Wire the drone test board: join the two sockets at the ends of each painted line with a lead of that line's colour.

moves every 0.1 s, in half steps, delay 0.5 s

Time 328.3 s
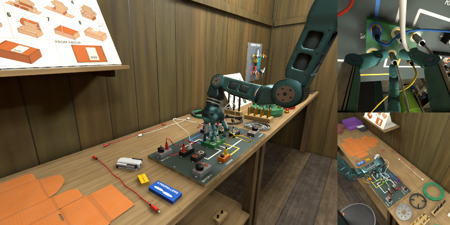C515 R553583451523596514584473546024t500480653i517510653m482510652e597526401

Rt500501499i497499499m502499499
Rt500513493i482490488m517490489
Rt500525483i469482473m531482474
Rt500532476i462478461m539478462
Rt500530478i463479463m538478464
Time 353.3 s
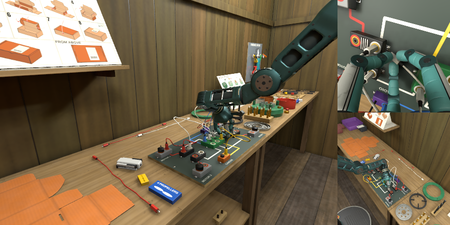C515 R571589469530594515416533457010t500490651i512507652m487507652e584518410

R500500500t500503499m514492493
Rt500503499i486492492m515492492
Rt500503499i485491491m515491491
Rt500498501i490494495m510494495
Rt500496503i493496497m507496497
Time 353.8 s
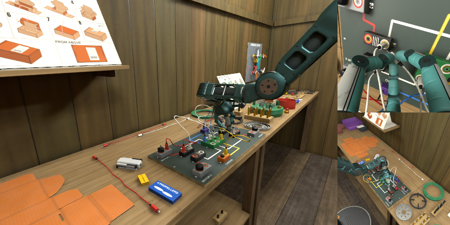C515 R571580469530594515416533458006t500493649i511507652m488507652e586521408

hold
Rt500498501
Ri492495496
Rt500501500m508495496
hold
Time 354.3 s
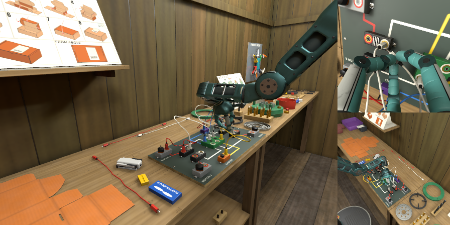C515 R571580469530594515416533458004t500496648i511507652m488507652e586521408

hold
hold
R497502506500486500500
R493504510500474500500
R492506512500466500500
R493506513500466500500
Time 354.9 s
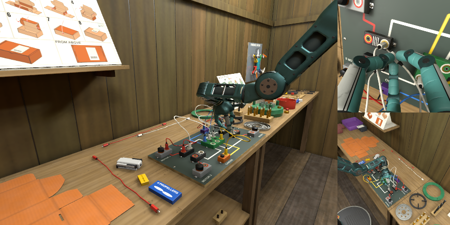C515 R571580469530594515416533458006t500493650i512507653m488507653e586521408

R493506513500466500500
R493508513500468500500
R496514507500480500500
R497520503
R500524500
